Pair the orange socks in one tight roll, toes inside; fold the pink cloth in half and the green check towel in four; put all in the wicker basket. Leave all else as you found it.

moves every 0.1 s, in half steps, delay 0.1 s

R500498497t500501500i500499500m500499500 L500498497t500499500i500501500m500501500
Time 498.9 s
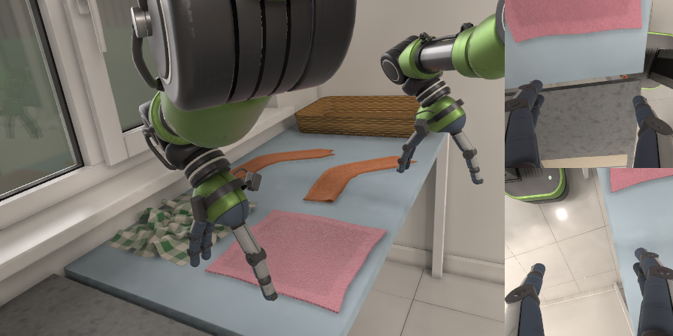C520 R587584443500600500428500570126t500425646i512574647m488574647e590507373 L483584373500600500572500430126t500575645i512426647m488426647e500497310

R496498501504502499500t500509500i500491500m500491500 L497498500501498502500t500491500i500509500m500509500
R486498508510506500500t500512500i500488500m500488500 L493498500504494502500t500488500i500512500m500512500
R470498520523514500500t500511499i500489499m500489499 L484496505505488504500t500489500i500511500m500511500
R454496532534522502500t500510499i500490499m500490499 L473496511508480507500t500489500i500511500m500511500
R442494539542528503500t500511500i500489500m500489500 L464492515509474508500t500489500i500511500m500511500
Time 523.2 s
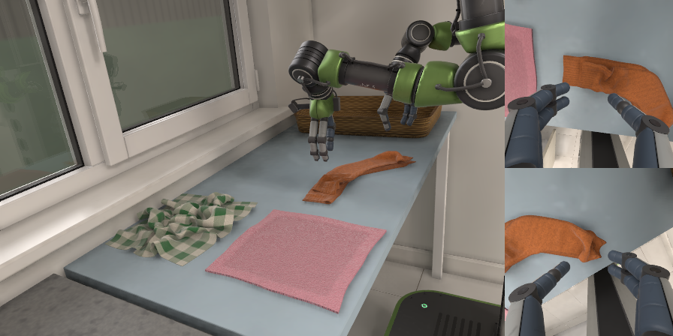C520 R595582530500600500588500547056t500463646i512536647m488536646e696521526 L536582490500600500545500589056t500537646i512464646m488464647e601536430

R494502512499502498500t500501500i500499500m500499500
R485504527499506498500
R473508551499512498500
R463510571499516498500
R459510592497518500500
R460508606497518500500
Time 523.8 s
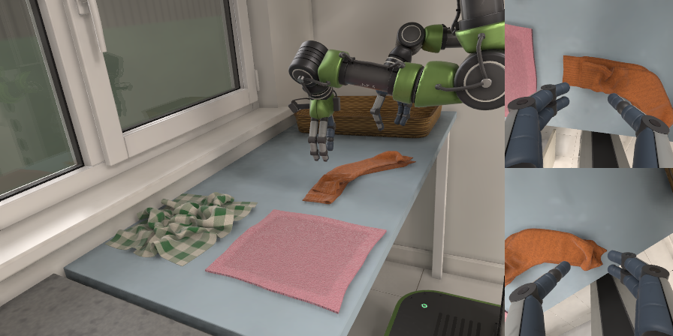C520 R590583540501600499591500540054t500464646i512535647m488535646e684526517 L537582490500600500545500589056t500537646i512464646m488464647e601536430

R467506615498518501500
R477504621500516503500
R489500621498516504500 L502498499
R499496621498514504500
R509492621501514504500
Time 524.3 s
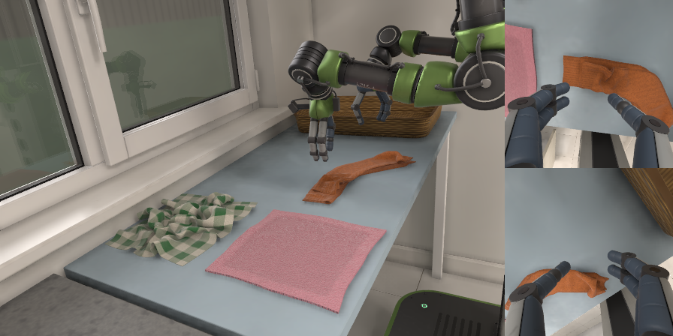C520 R584584565499600496596502528054t500464646i512535647m488535646e663533514 L536582490500600500545500589056t500537646i512464646m488464647e601536430

R518490619501512504500
R527488618502512506500
R535486614502512506500
R541484607504512505500
R542484594504510505500
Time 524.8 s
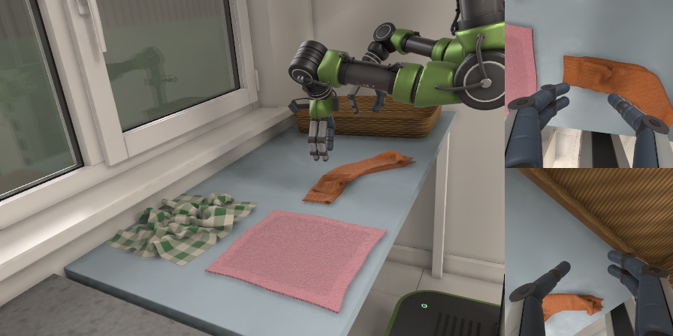C520 R589582591494600497598507519054t500464646i512535647m488535646e649537521 L536582490500600500545500589056t500537646i512464646m488464647e601536430

R536486573
R528490549502504503500
R518494527
hold
hold
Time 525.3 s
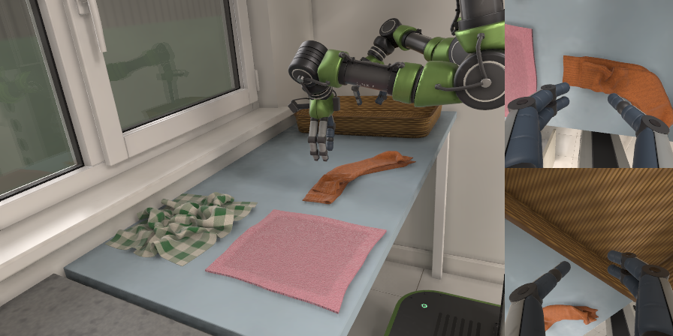C520 R595580604491600498598509515054t500464646i512535647m488535646e645537527 L536582490500600500545500589056t500537646i512464646m488464647e601536430

hold
hold
hold
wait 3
B498503500
B494509500
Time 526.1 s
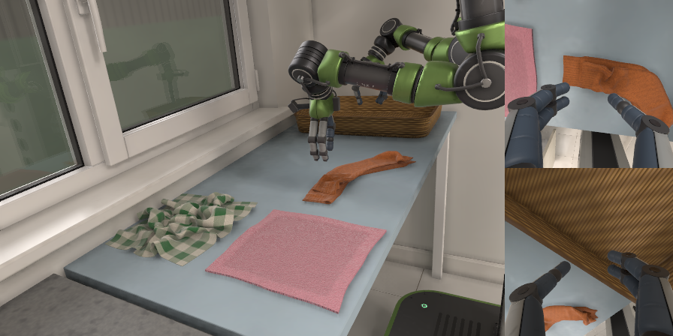C520 R595580604491600498598509515054t500464646i512535647m488535646e645537526 L536582490500600500545500589056t500537646i512464646m488464647e601536429

B488519500
R501494492 B482529499
B477538499
L500500490 B472545499
B468551500
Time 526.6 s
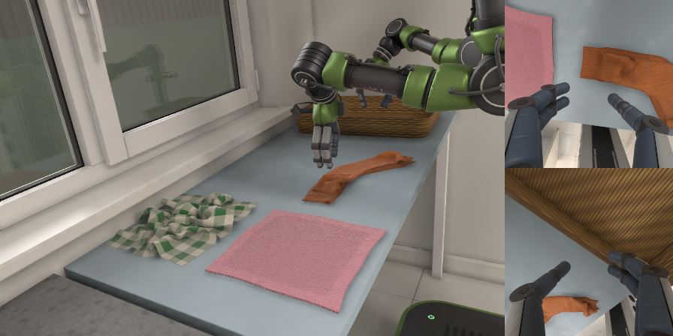C520 R595580585491600498598509515054t500464646i512535647m488535646e645537507 L537582471500600500545500589056t500537646i512464646m488464647e602536410

B466554499
B466556499
B466556499
B467554500
B469549499
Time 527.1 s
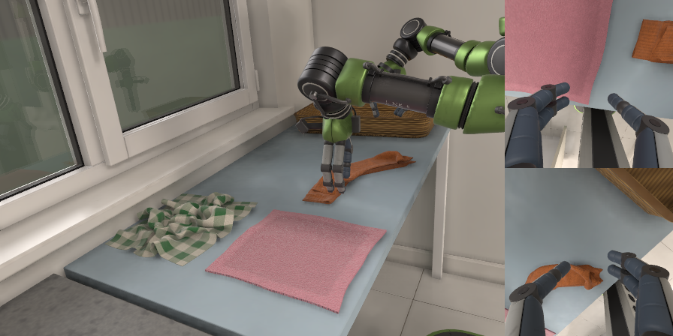C520 R596580550491600499599509515054t500464646i512535647m488535646e645537472 L537582436500600500546500589056t500537646i512464646m488464647e601536375

B472544499
B477537499
B482529500
B488520500
B494510500
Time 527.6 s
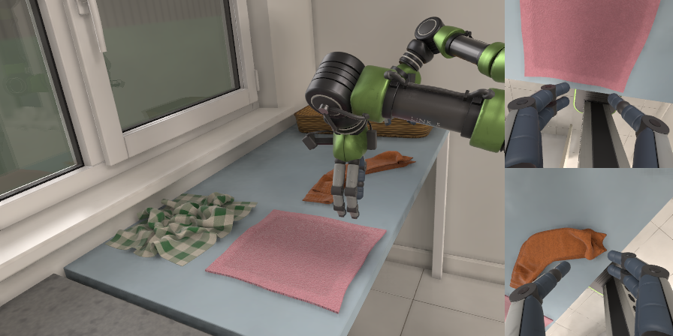C520 R596579527491600499599509514054t500464646i512535647m488535646e646537450 L537582414500600500546500589056t500537646i512464646m488464647e601536353

hold
hold
hold
hold
hold
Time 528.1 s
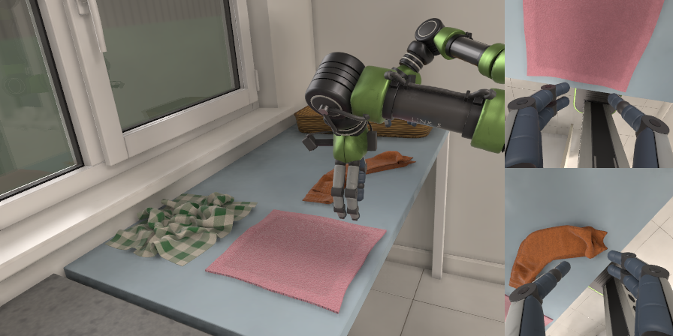C520 R596580528491600498599509514054t500464646i512535647m488535646e646537450 L537582415500600499546500589056t500537646i512464646m488464647e601536353

R500524497t500502500i500498500m500498500
R502556503t500503500
R502592509500502500500t500509498i500493499m500494499
R503608510t500501500i500499500m500499500
R502602509502504499500t500498500
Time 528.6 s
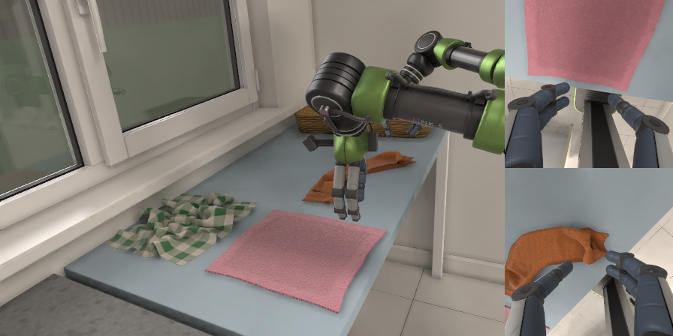C520 R596593529491600498599509514044t500470645i512531646m488531646e646537450 L537582414500600500546500589056t500537646i512464646m488464647e601536353

R502584506
R501560502
R502544499
hold
R502510499
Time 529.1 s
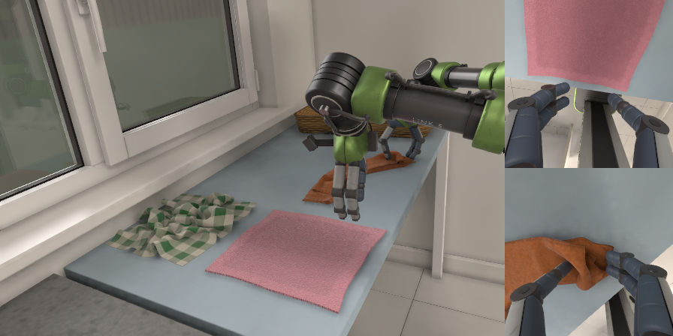C520 R596607530492600499599508513049t500466645i512533646m488533646e645537452 L537582414500600500546500589056t500537646i512464646m488464647e601536353

hold
hold
R498502497t500504500i500496500m500496500
R496502498t500505500m500495500
R495502496i500496500
R493502498t500505500i500496500m500495500
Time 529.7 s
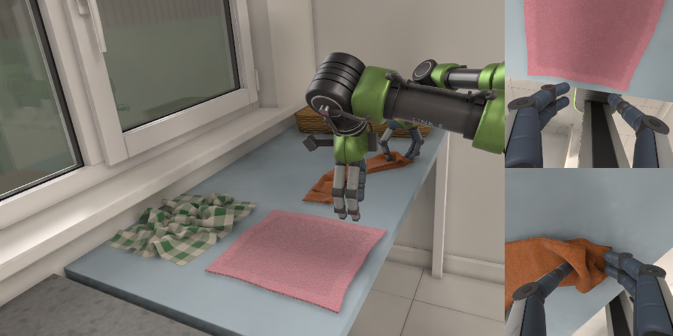C520 R596607530492600499599508512042t500470645i512529646m488529646e645537452 L537582414500600500546500589056t500537646i512464646m488464647e601536353

R492502496t500505500i500496500m500495500
R493502498t500505500
R495502496t500505500i500496501m500496500
R495502496t500505500m500496500
R495502496t500505500i500496500m500496500
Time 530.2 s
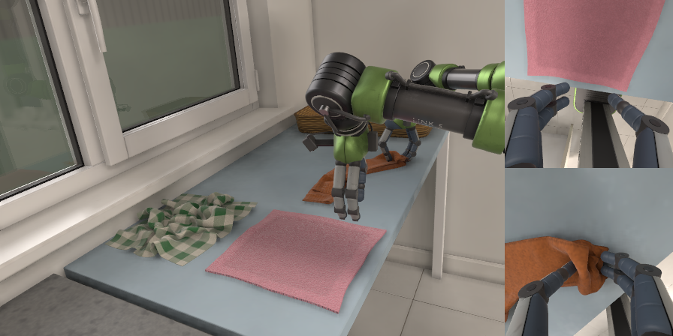C520 R594607529492600500599508512030t500477645i512524646m488523646e645537452 L537582414500600500546500589056t500537646i512464646m488464647e601536353

R493502498t500505500i500496500m500496500
R493502498t500505500i500496500m500496500
R492502496t500505500i500497501m500496500
Rt500505500i500497501m500496500
R495500496t500505500i500496501m500496500
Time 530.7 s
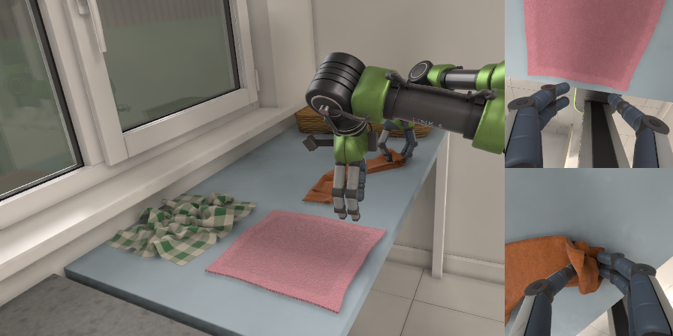C520 R593607529492600500599508513017t500484646i512519646m488518646e645537452 L537582414500600500546500589056t500537646i512464646m488464647e601536353

R495502496t500505500i500496500m500496500
R493502498t500505500i500495500m500496500
Rt500505500i500495500m500496500
Rt500505500m500495500
Rt500506500i500495500m500495500
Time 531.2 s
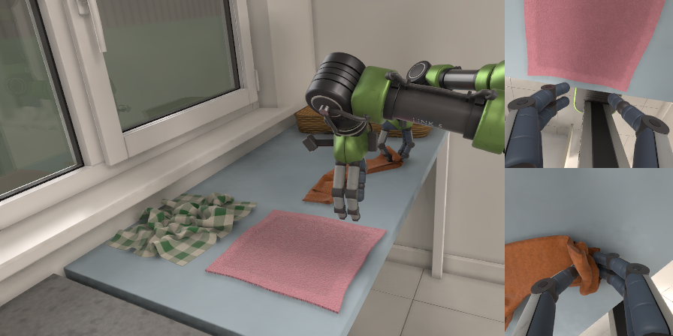C520 R591607529492600499599508513007t500490646i512513647m488513647e645537453 L537582414500600500546500589056t500537646i512464646m488464647e601536353

R500500497t500501500i500495500m500494500
R499492498501500492500i500495500m500494500
R495480496501500479500t500500499i500494499m500493499
R488458497504500459500i500494499m500492499
R479442496508500444500i500494499m500493499
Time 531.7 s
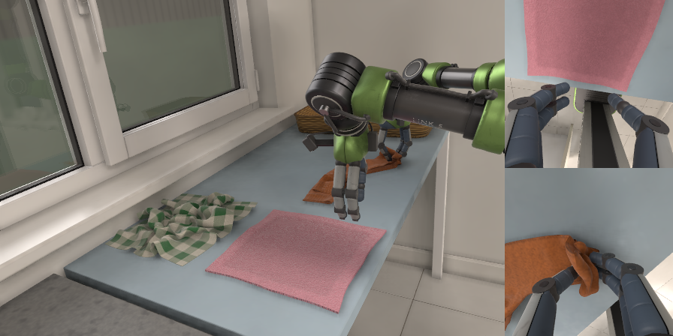C520 R591604529503600500599497513002t500489646i512508647m488508648e645538454 L537582414500600500546500589056t500537646i512464646m488464647e601536353

R465438494511498432500i500494500m500493499
R454446492510498424500i500494500m500493499
R436462491512498423500i500498499m500496499
R423484488512498423500t500513495i500491495m500490495
R417512488511498432500t500521490i500485492m500483491
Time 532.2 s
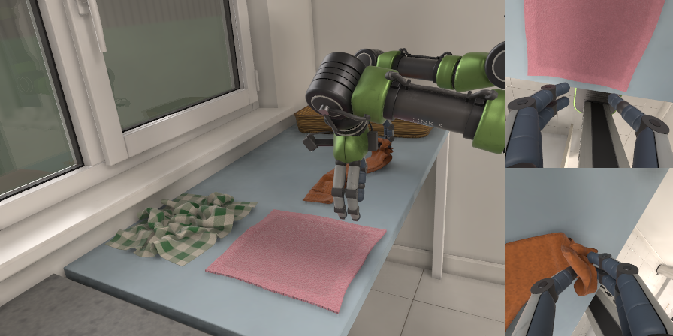C520 R581594528555583508583445512000t500489646i512505647m488505648e630536468 L537582414500600500546500589056t500537646i512464646m488464647e601536353

R423532488510496444500t500526485i500480489m500479488
R444542490506498462500t500525486i500481490
R468540491504498479500
R489526496
hold
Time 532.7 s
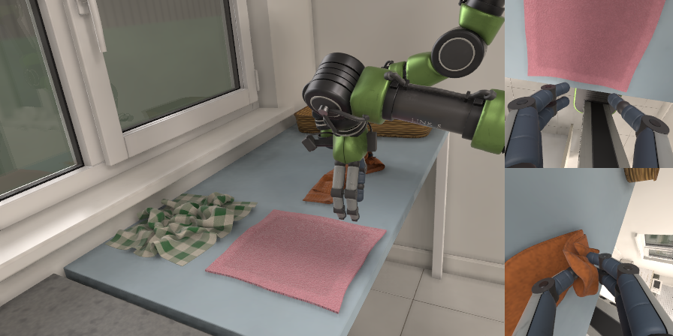C520 R570601526576564513563423510000t500491645i512505647m488504648e610529477 L537582414500600500546500589056t500537646i512464646m488464647e602536353

hold
R500500500
hold
hold
hold
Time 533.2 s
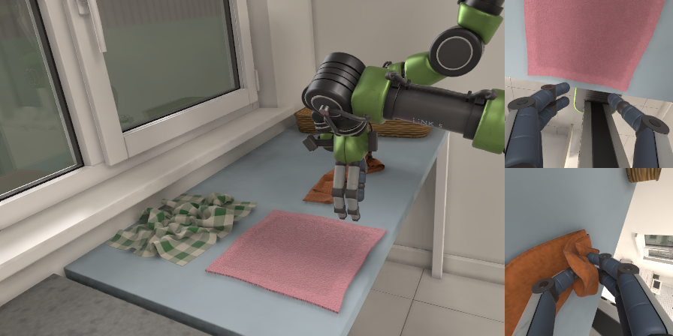C520 R570602526576564513563423510000t500491645i512505647m488504648e610529477 L537582414500600500546500589056t500537646i512464646m488464647e602536353

hold
R503498500
hold
hold
R501500502
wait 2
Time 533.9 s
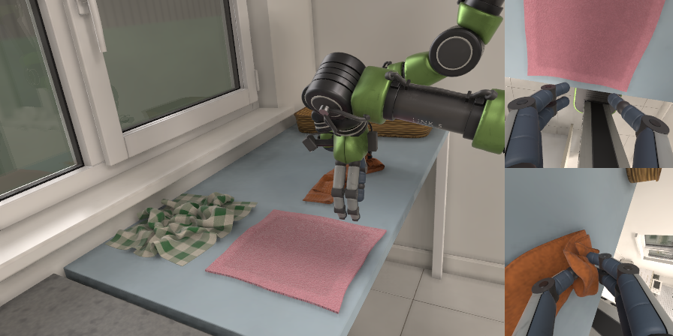C520 R570602527576564513563423510000t500491645i512505647m488504648e610529478 L537582414500600500546500589056t500537646i512464646m488464647e602536353

R502498499
R502498499500500503500t500520489i500484492m500483491
R502498499499500506500t500505496i500500497m500499496
R502496499498500511500t500487500i500517500m500517499
R500494497498500517500t500480501i500522500m500522499
R498494497495500524500t500479501i500522500m500523500
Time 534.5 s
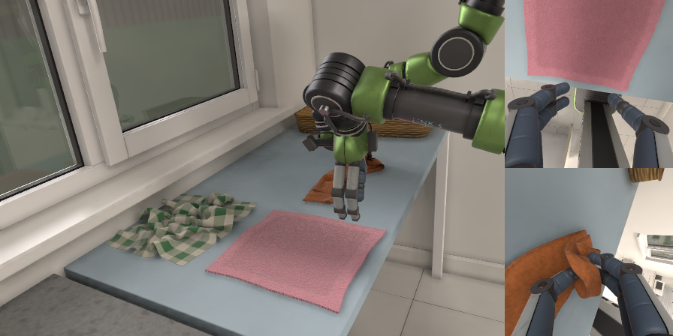C520 R569602527573567512567426510010t500485645i512513646m488512646e612530476 L537582414500600500546500589056t500537646i512464646m488464647e602536353

R493494498495500529500t500490500i500511500m500513500
R490490497492500536500t500497500m500505500
R482486496493500543500
R484480495492500552500
R488470497491500557500
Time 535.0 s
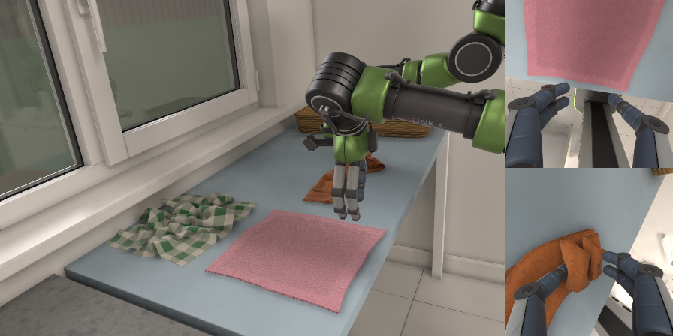C520 R566600526553584509583446514041t500470645i512528647m488528646e622534472 L537582414500600500546500589056t500537646i512464646m488464647e602536353

R502460499490500563500
R521452501489500568500
R545454506488500570500
R570460509489500568500
R574472511491500560500
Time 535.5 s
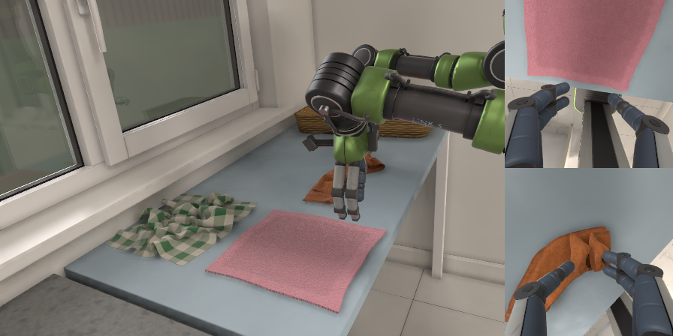C520 R569592526507600501598493516041t500470646i512528647m488528646e640537461 L537582414500600500546500589056t500537646i512464646m488464647e601536353

R567484509494500545500
R546492508496500528500
R525496503498500514500
hold
hold
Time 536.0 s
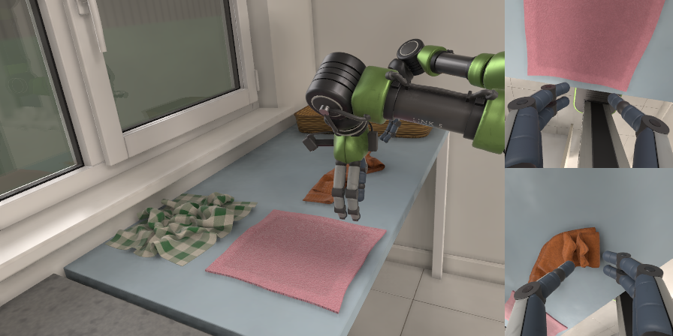C520 R579589528479598497596521516041t500470646i512528647m488528646e645538454 L537582414500600500546500589056t500537646i512464646m488464647e601536353

hold
hold
hold
R495516496500498500500t500503500i500498500m500499500
R491536494500496500500t500506498i500496499m500496499
R486558491500494500500t500502500i500498500m500499500
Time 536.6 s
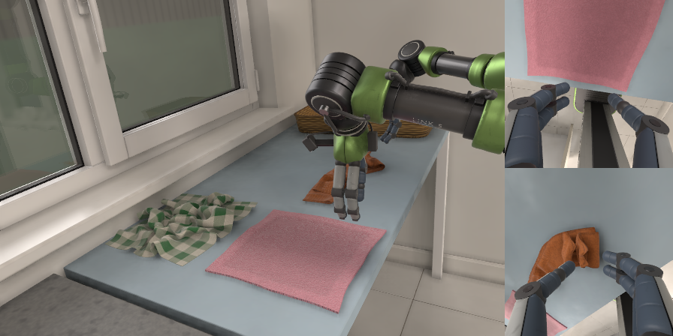C520 R578592528479598497596521517037t500473645i512527646m488527646e644538455 L537582414500600500546500589056t500537646i512464646m488464647e601536353

R486568491500494500500t500498500i500501500
R490564493t500497501
R495552496
R499538498
R502528499
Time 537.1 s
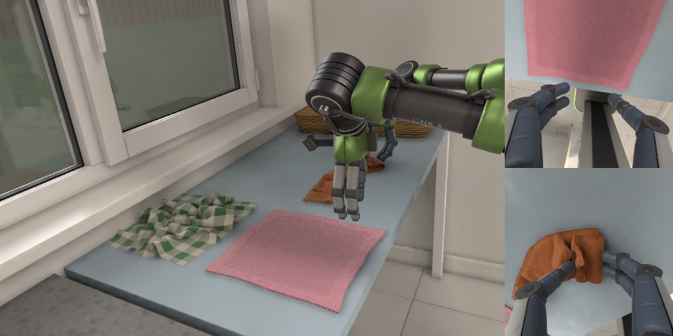C520 R576604527480598496596521519039t500472646i512527646m488527646e643538457 L537582414500600500546500589056t500537646i512464646m488464647e601536353

hold
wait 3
Ri500500501m500501501
R500502497t500505500i500496501m500496501
R499502498
R496502498t500505500i500495500m500495500
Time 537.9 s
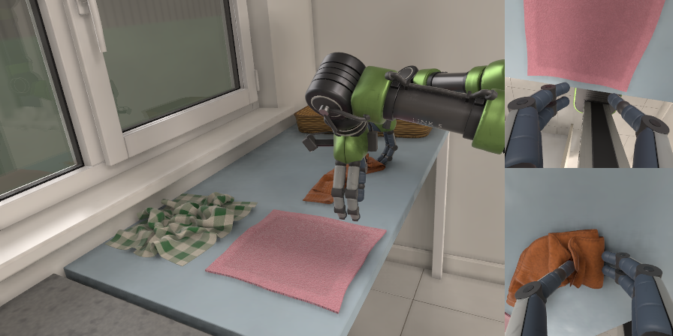C520 R576606527480598496596521519035t500474646i512526647m488525647e643538457 L537582414500600500546500589056t500537646i512464646m488464647e601536353

R496502498t500505500i500495500m500495500
R496502498t500505500i500495500m500495500
R496502498t500505500i500495500m500495500
R495502496t500505500i500495500m500495500
Rt500505500i500495500m500495500
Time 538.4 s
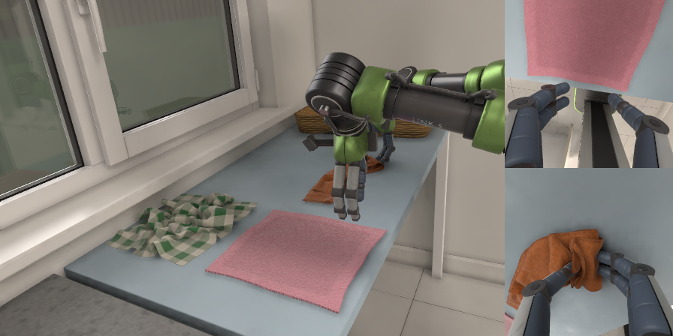C520 R575607527480598496596521519021t500481646i512519647m488518647e643538457 L537582414500600500546500589056t500537646i512464646m488464647e601536353

R496502498t500506500i500495500m500495500
R496502498t500506500i500495500m500495500
Rt500506500i500495500m500495500
R498502497t500507500i500494500m500494500
R498502497t500502499i500494499m500494499
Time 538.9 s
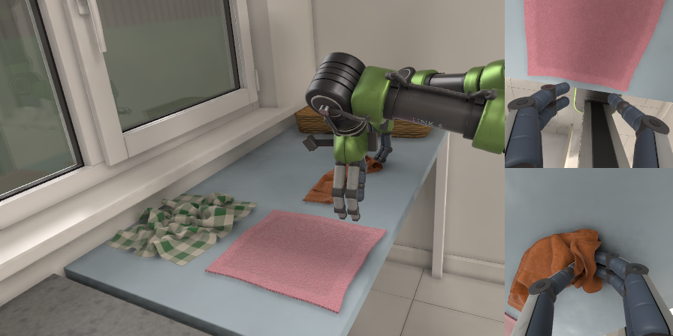C520 R574607526479598496596521519010t500486647i512513647m488513647e643538458 L537582414500600500546500589056t500537646i512464646m488464647e601536353

Ri500493499m500493499
Ri500492499m500493499
Rm500493499
R499500498500500497500i500492499m500493499
R499492498501500492500i500492499m500492499
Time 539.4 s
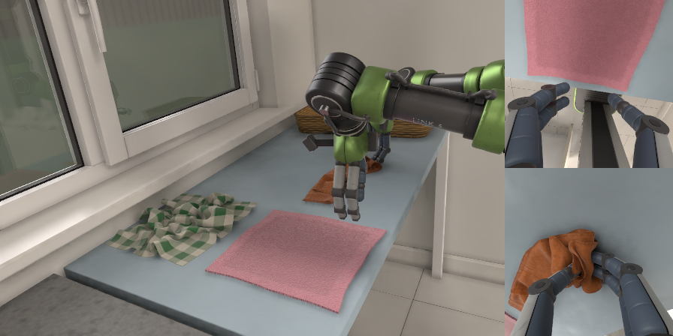C520 R574607526479598496596521519007t500484646i512509648m488509648e643538458 L537582414500600500546500589056t500537646i512464646m488464647e601536353

R495482496504500482500t500503499i500492499m500492499
R491466494507500467500t500509497i500492497m500493497
R485452494510498454500t500519492i500486493m500486493
R481442492513496445500t500527487i500480489m500480489
R477440490515494438500t500527486i500479488m500479488
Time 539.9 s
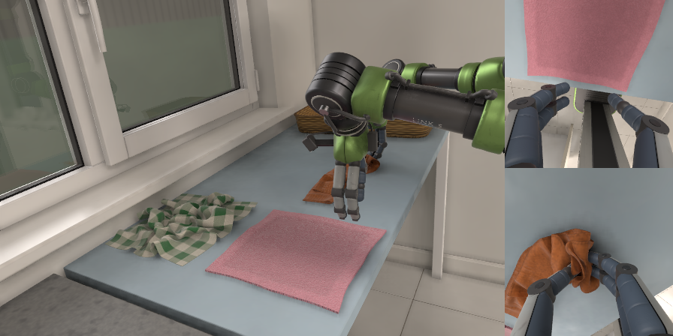C520 R572601525501600500598499521004t500485646i512505648m488506648e640537461 L537582414500600500546500589056t500537646i512464646m488464647e601536353

R471448485517488437500
R464460482518480438500
R457474477519472443500
R452486474520468444500
R448500472523464447500
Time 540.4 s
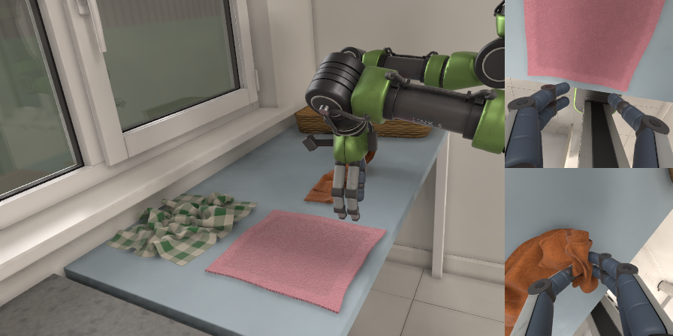C520 R566592522544588517583453530003t500487645i512506648m488507648e625535469 L537582414500600500546500589056t500537646i512464646m488464647e601536353

R447514470524464452500t500524488
R451528472521468461500
R459538476515474471500
R472538483509484483500
R484532489506490491500
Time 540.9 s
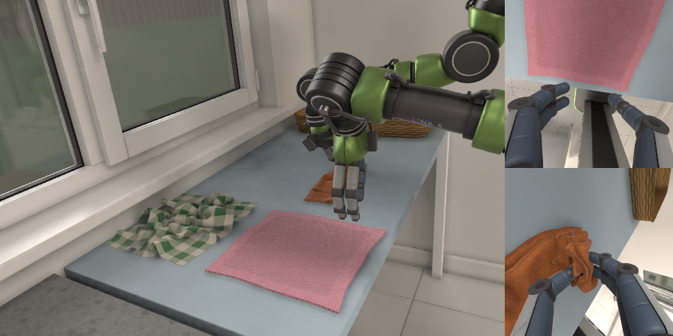C520 R555596517562566542555425537002t500488644i512506648m488507648e609530470 L537582414500600500546500589056t500537646i512464646m488464647e602536353

R494520495
hold
hold
hold
R502498499497500502500t500522490i500479489m500479489
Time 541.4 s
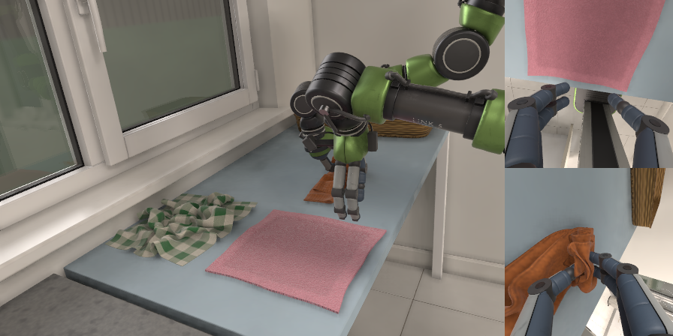C520 R554600517562564545552423537002t500488644i512506648m488507648e607529470 L537582414500600500546500589056t500537646i512464646m488464647e602536353

R502498499496500505500t500512494i500490493m500490493
R502496499493500510500t500495500i500509498m500508498
R500494497491500514500t500484501i500520498m500519498
R499492498488500517500t500481502i500521499m500520499
R498490497486500521500t500486501
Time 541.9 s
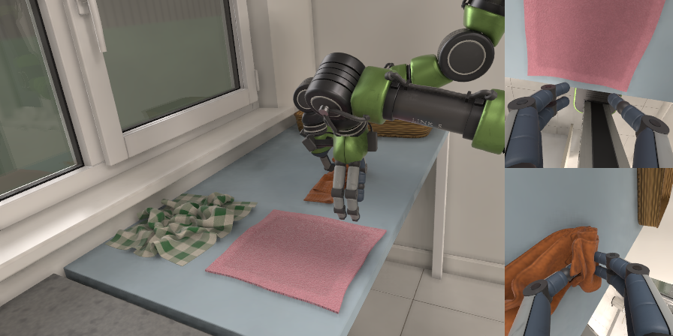C520 R553599516557571541558430541030t500475645i512522647m488522646e611531470 L537582414500600500546500589056t500537646i512464646m488464647e602536353

R494486495481500527500t500495500i500507500m500507500
R491482492475500537500i500501500m500502500
R491472492467500545500t500501500
R495464494462500552500
R507458502458500557500
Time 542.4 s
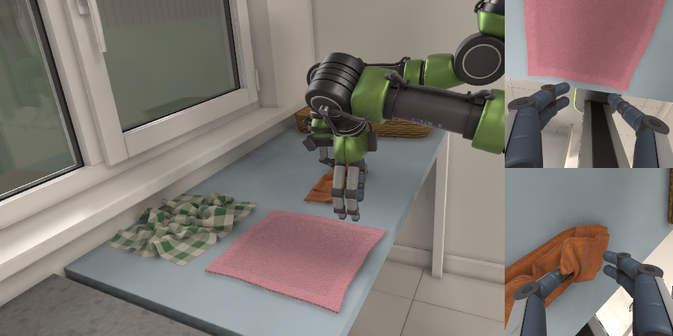C520 R551595514534591524574458553041t500470645i512528647m488528646e621534469 L537582414500600500546500589056t500537646i512464646m488464647e602536353

R523456513456500561500
R542460528456500561500
R556468540459500559500
R556478540468500547500
R547486532478500534500
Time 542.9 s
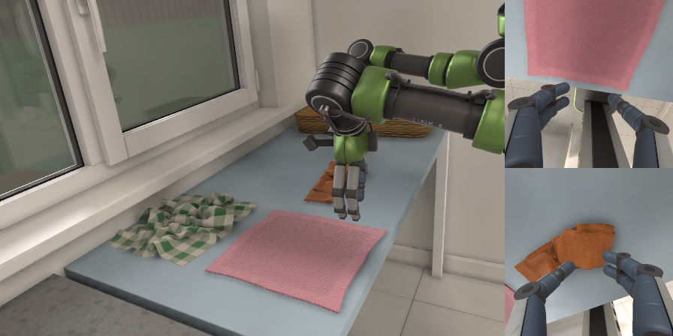C520 R558588520491599494581511557041t500471645i512528647m488528646e634536468 L537582414500600500546500589056t500537646i512464646m488464647e601536353

R529494518486500518500
hold
R503498500498500501500
hold
hold
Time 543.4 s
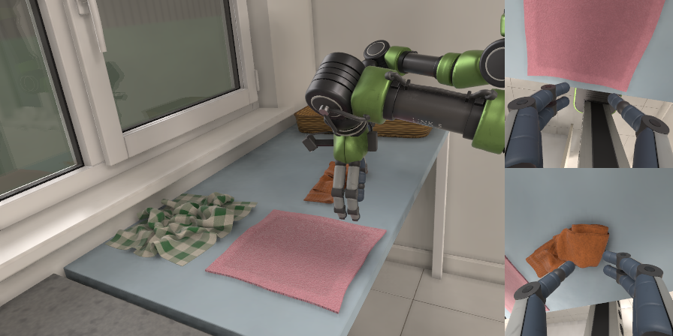C520 R561587522483598488580521556041t500471645i512528647m488528646e635537468 L537582414500600500546500589056t500537646i512464646m488464647e601536353

R500518497500510500500t500499500i500501500m500501500
R500538497500522500500
R500560497498534501500
R500570497500540503500t500499500i500501500
R500570497500532503500
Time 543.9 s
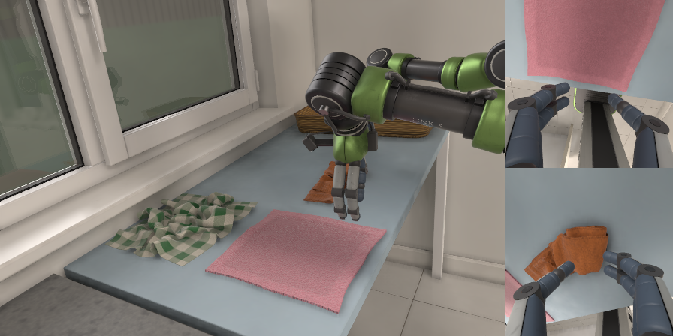C520 R561596522481598490588522542042t500470645i512529647m488529646e638537465 L537582414500600500546500589056t500537646i512464646m488464647e601536353

R500562497501520502500
R499546498
R499534498
R500518500
R502508499
